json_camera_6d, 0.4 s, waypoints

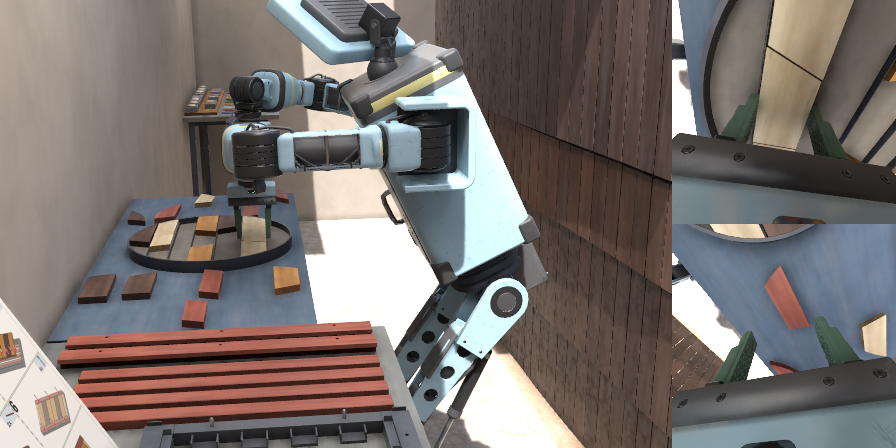R -230 -151 2230, 1 96 27, -98 -3 17, 70. L -196 21 1986, 2 96 27, -100 4 -8, 57. Base. Camera 583, -2 -96 -27
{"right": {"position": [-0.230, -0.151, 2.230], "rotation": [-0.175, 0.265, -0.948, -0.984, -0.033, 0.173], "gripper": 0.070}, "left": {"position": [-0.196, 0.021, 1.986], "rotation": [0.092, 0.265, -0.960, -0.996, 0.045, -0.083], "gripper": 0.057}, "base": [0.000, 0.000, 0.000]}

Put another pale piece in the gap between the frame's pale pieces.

{"right": {"position": [-0.230, -0.151, 2.230], "rotation": [-0.175, 0.265, -0.948, -0.984, -0.033, 0.173], "gripper": 0.070}, "left": {"position": [-0.196, 0.022, 1.986], "rotation": [0.092, 0.265, -0.960, -0.996, 0.043, -0.084], "gripper": 0.072}, "base": [0.000, 0.000, 0.000]}
